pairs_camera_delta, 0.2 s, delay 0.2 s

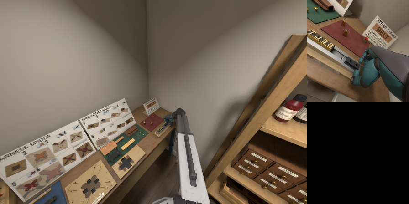R 151 226 1083, -1 84 55, -72 -39 57, 10, tips 17 27 104, 18 69 105, 6 35 84, -9 29 74, -18 31 65. Base. Camera 1628, 0 -83 -56

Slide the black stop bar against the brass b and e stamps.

position x=+16 y=+10 z=-10 rotation rx=+1.0 ry=-1.1 rz=-1.6 grip=-1 thumb thumb_x=+0 thumb_y=+0 thumb_z=+0 index index_x=+0 index_y=-1 index_z=+0 middle middle_x=+0 middle_y=+1 middle_z=+2 ring ring_x=+0 ring_y=+2 ring_z=+4 little little_x=+0 little_y=+0 little_z=+5 | base forward=+0 left=+0 turn_left=+0.0
